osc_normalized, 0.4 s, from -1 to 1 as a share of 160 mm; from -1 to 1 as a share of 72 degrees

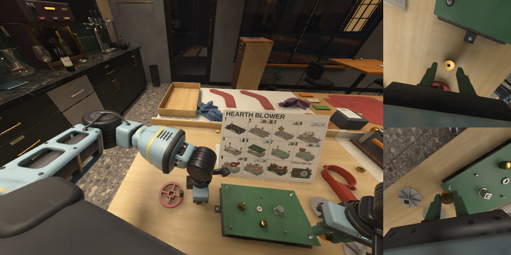R 387 -289 105, 1 -1 -100, 7 100 -1, 27. L 384 78 47, 0 1 -100, -94 -35 -1, 44. Base. Camera 184 31 561, 71 27 -65, 36 -93 0

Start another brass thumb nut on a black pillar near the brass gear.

[-0.006, 0.037, 0.000, 0.001, 0.000, 0.008, 1.00, 0.000, 0.000, 0.000, 0.000, 0.000, 0.000, 0.19, 0.000, 0.000, 0.000]
